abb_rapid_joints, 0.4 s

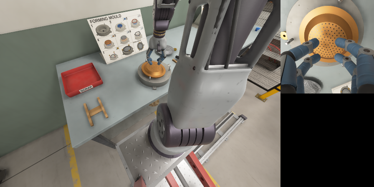R joints 29 12 124 0 44 -85, 660 -205 123, 0 0 -100, 56 83 0, 30, tips 19 -23 146, 18 23 146, -18 23 147, -18 -23 146. Torso joints 380. Base. Camera 283 150 490, 48 -31 -82, -54 -84 0
MoveAbsJ [29.2,12.2,123.5,0.2,44.1,-85.5], vmax, fine, tool0;
g_MoveTo 30.1;
Set_thumb [18.6,-22.8,146.2];
Set_index [18.4,23.4,146.3];
Set_middle [-18.4,22.9,146.6];
Set_ring [-18.4,-22.9,146.5];
Set_torso [380.1];
Set_base [0.0,0.0,0.0];

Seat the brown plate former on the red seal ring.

MoveAbsJ [18.7,13.7,124.2,0.7,41.9,-83.2], vmax, fine, tool0;
g_MoveTo 30.3;
Set_thumb [18.6,-22.9,146.3];
Set_index [18.4,23.7,146.4];
Set_middle [-18.4,23.1,146.6];
Set_ring [-18.4,-23.0,146.4];
Set_base [0.0,-0.1,0.0];
